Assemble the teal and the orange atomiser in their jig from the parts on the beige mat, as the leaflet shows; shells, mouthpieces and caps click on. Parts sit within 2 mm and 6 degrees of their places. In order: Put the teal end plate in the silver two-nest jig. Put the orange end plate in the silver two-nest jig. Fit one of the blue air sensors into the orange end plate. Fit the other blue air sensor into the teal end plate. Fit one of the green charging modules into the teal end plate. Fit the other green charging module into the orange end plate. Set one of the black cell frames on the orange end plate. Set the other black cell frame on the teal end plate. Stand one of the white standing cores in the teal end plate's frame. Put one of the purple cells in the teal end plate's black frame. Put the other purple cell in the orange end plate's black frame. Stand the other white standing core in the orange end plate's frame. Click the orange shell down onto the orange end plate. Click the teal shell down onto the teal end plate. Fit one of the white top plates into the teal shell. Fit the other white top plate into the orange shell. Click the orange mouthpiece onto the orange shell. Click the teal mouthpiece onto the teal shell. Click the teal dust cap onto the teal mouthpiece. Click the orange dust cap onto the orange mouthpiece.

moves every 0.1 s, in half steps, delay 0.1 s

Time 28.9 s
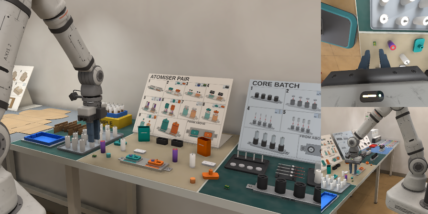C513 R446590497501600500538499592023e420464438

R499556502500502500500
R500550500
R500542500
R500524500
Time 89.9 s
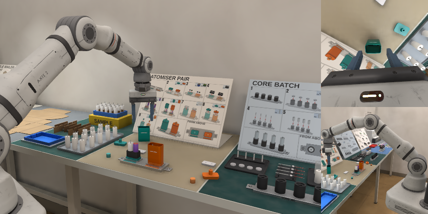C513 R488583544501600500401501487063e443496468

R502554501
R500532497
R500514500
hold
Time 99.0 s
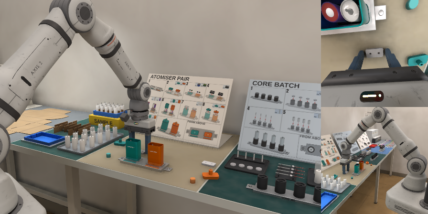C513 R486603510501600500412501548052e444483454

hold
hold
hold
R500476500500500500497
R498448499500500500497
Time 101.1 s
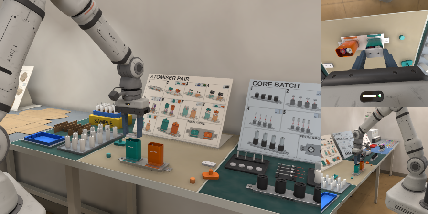C513 R481580487502600501412501548045e432464431

R502518501
R500512500
R498506499
R498502499
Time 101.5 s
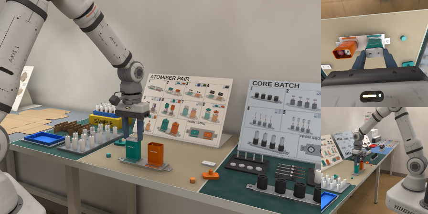C513 R482583487502600502412501547045e433465432

hold
R500500500
R500500500500500500509
hold
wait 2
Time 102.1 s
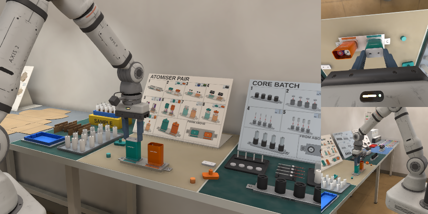C513 R482583487502600502412501547046e433465432

hold
hold
R504484501500490500500
R516468499500476500500
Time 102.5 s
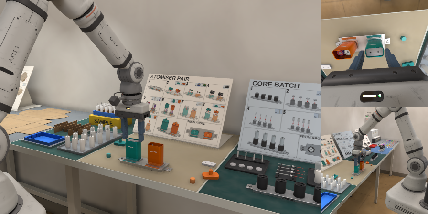C513 R482583487502600502411501546054e433465432

R546470495499456502500
R580484494497440500485
R605496492498438499500
R614500489500442500500
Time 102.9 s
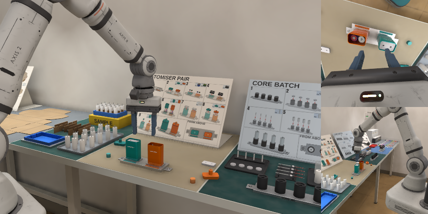C513 R497578486501600502400501507050e440468432

R618500487500438500500
R620502489498430499500
R619504490498424499500
R617504492498424499500
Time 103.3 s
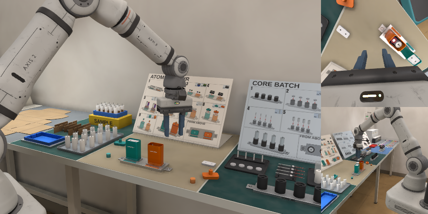C513 R520578483500600501407500464039e452474434

R616510491500428497500
R606518491500432497500
R575530492501446498500
R542538497500462500500
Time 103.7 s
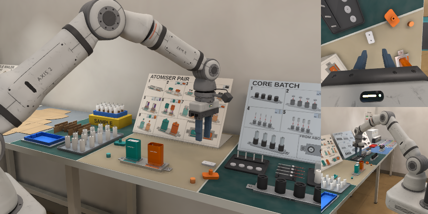C513 R543581480500600500437500422039e467487436

R517524501500480497500
R504508501
hold
R498500499500500500500
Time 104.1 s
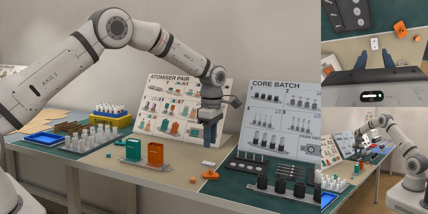C513 R547585480501600500448500415039e472493437

hold
R500504500
R500532500
R500566500
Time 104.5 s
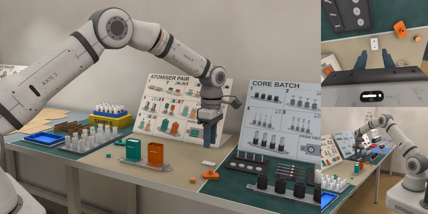C513 R547588480501600500448500415039e472494437

R500580500
R500570500
R500542500
R500516500
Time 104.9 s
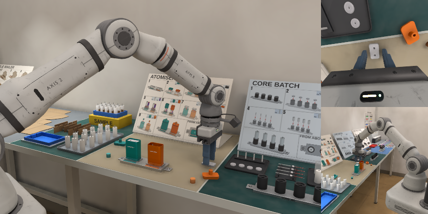C513 R547602480500600500448500415039e475499439

hold
hold
R500498500500500500483
hold
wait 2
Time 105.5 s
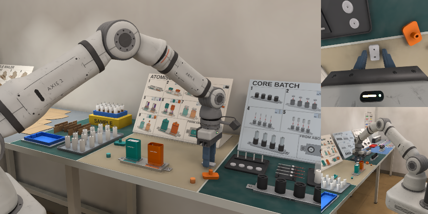C513 R547603480500600500448500415034e476500440

hold
hold
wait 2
R500474500
R496448499
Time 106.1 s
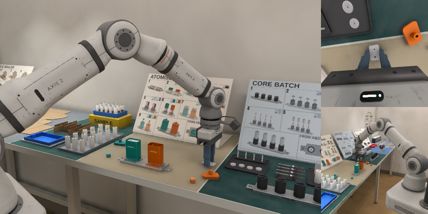C513 R547603480500600500448500415025e476500440

R480422497
R458414495500498500500
R431424495500496500500
R407444489
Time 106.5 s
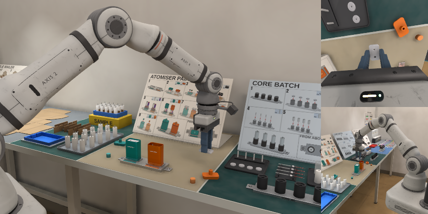C513 R543588480501600500448501414025e470490437

R396462488500496503500
R391474487
R391482487500498500500
R393486488500498500500
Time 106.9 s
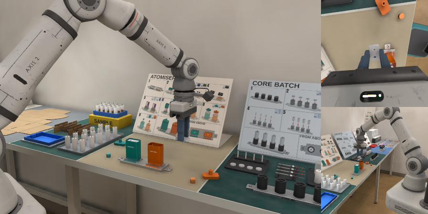C513 R521579478500600501451501413025e454475432

R415500490499496502500
R442514493
R471516498
hold
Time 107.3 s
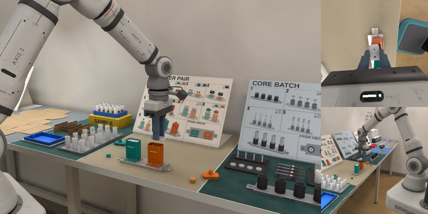C513 R503579476500600500452500412025e443467428

R498500499
hold
R500500500
R500508500502498501500
R500516500
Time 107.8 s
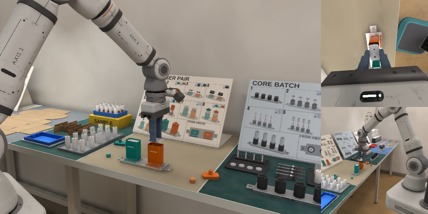C513 R501580476500600500452500412025e442467428

R500518500
R500514500
hold
R500502500
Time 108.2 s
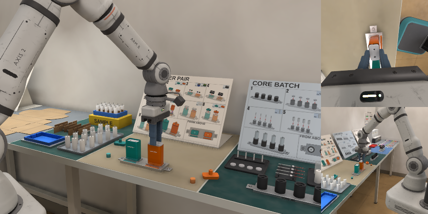C513 R501583476499600501453500412025e444468429

hold
hold
R500500500500500500509
hold
hold
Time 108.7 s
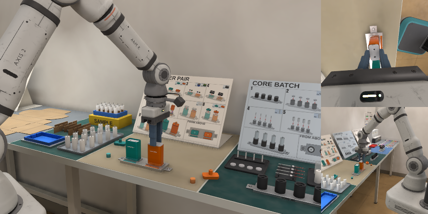C513 R501583476500600501453500412029e444468430

hold
hold
hold
R504474498
R512452494
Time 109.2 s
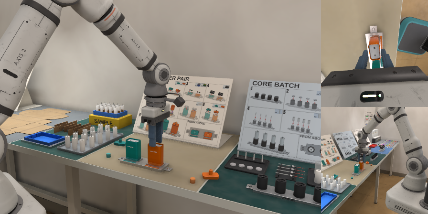C513 R502581476499600501453500412034e443468429

R547462478500502500500
R588488462498504499491
R609512453498504499500
R611520451500504500500
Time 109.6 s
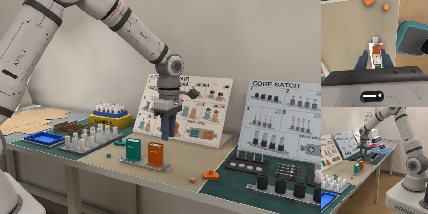C513 R515577470500600500452500413032e447469427

R611526451500504500500
R609528453500504500500
R592530460500504497500
R566526470
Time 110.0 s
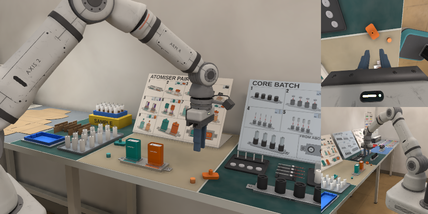C513 R538582459499600500449500414025e462478425

R535516484
hold
hold
hold
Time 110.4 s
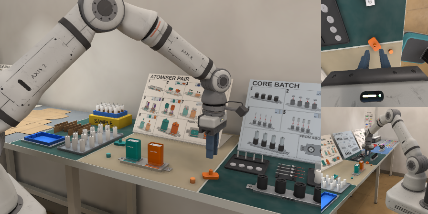C513 R544585456500600500449500414025e468483425

hold
hold
R500530500
R500562500
R500572500
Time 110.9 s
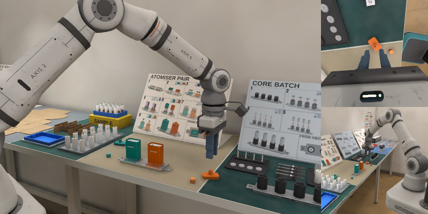C513 R544588456501600500449500414025e469484425

R498560499
R498534499
R500512500
R500502500
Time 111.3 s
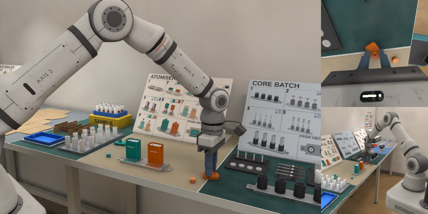C513 R544600456500600500449500414025e473489427

R500500500500500500483
R500500500
hold
hold
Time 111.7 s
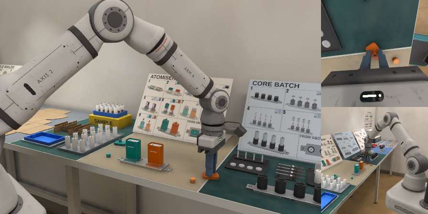C513 R544601456500600500449500414013e473489427

hold
hold
R500474500500502500497
R496446502500504500497
R480420507500510500497
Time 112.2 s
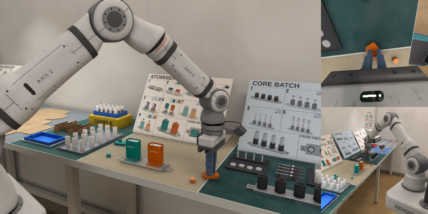C513 R544597456500600500448500415011e471486426

R459412517500516500497
R434424530500522500497
R412444538500528500497
R401464543500528500497
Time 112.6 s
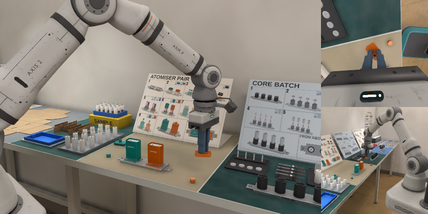C513 R536582460501600500439501421011e462478425

R397476545502526501497
R396482546500526503497
R400488544499524502497
R420502535500522500504
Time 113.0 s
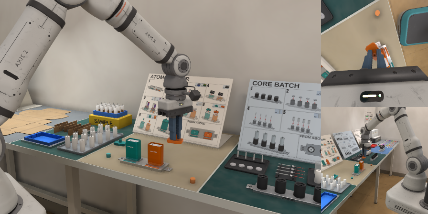C513 R514576470501600500424501435011e447469426

R445514526502518501500
R473514512502512501500
R492506504
hold
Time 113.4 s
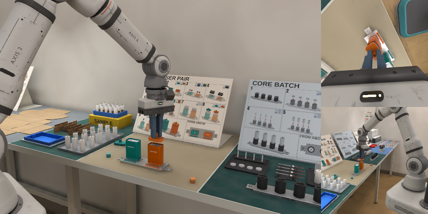C513 R501577476501600501416501446011e441467428

hold
hold
hold
R500508500
R498518499
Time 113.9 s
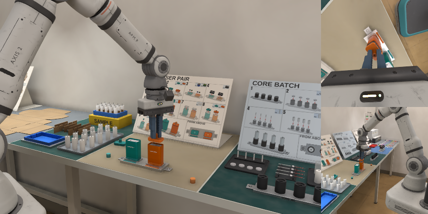C513 R501578476501600501416501446011e441467428

R498520499
R500514500
R500508500
hold
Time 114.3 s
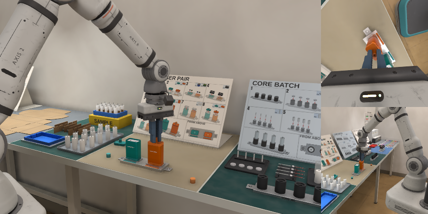C513 R501581476501600501416501446011e443468429

hold
R500512500
R500522500
R500532500
R500540500
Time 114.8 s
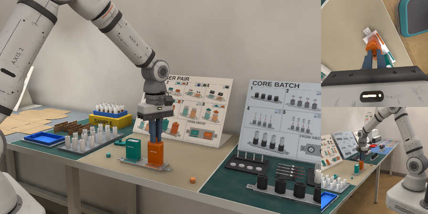C513 R501581476501600501416502446011e443468429

R500540500
hold
hold
R502520501
R502504501
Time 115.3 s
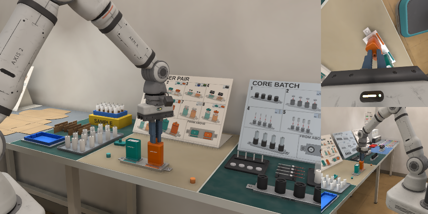C513 R501581476501600501416501446011e443468429

R500498500
R500494500
hold
hold
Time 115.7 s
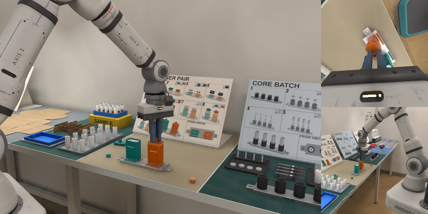C513 R501581476501600501416501446011e442468429

hold
R500498500
hold
R500498500
R500498500
R500498500
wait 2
R500502500
R500504500500498500510
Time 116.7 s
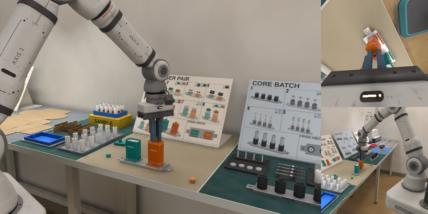C513 R501580476501600501416501446011e442467429

R500504500500498500509
R500502500500500500500
hold
R500496500
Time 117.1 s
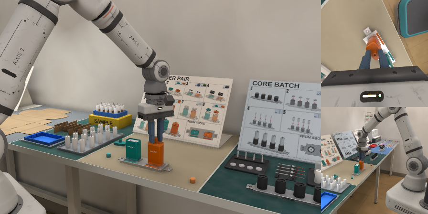C513 R501581476501600500416501446020e443468429

R500474500
R496452505
R474454533500496500500
R453474567500494500505
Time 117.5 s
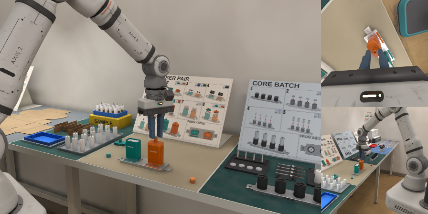C513 R501576476501600501416501446020e440466427

R440498588500494500500
R435514591500494500500
R435520591500494500500
R435524591500494500500
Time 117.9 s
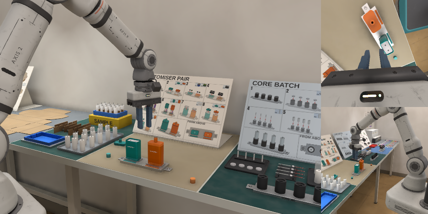C513 R490574494501600500418501442025e436467434

R436524592502494501500
R436524592502494501500
R436526590500494500500
R438526586500494500500
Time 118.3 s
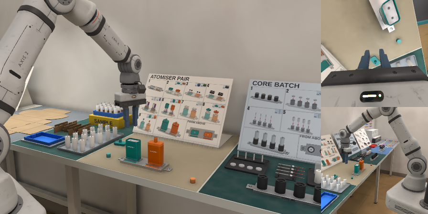C513 R476579514501600500421501438025e434472446

R449526572502494501500
R464524550502496501500
R480514525
hold
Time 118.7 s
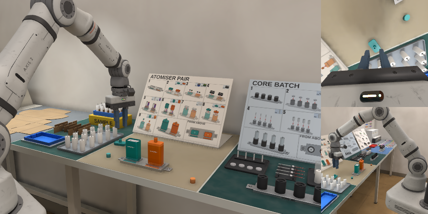C513 R465585530501600500424501435025e431479457

hold
R501500498
hold
hold
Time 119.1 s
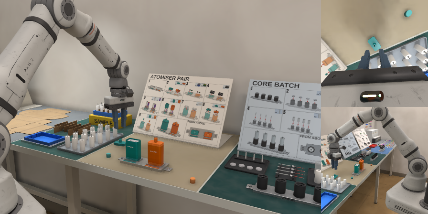C513 R465585531501600501424501435025e431480458

R501500498500498500500
hold
hold
R500500500
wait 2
R500532500
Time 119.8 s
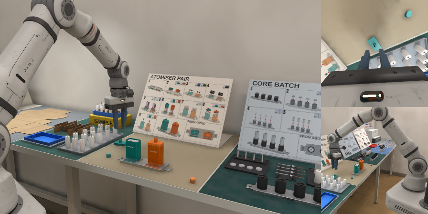C513 R465585531501600501424501435025e431480458

R500564500
R500572500
R500558500
R500534500
